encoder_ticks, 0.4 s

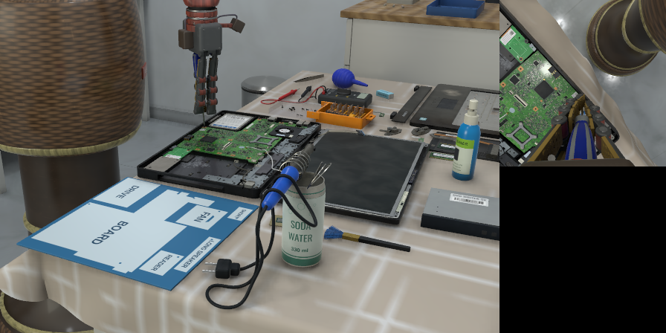R joints 28 27 31 122 57 0 68, 347 -166 63, 0 0 -100, -46 89 0, 11. Torso joints 262. Base. Camera 416 -1443 457, 2 92 -39, 100 -2 1
2361,2360,2396,3438,2697,2046,2821,11,262,0,0,2048

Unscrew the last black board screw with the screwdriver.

2362,2365,2396,3435,2357,2042,2542,1,263,0,0,2048
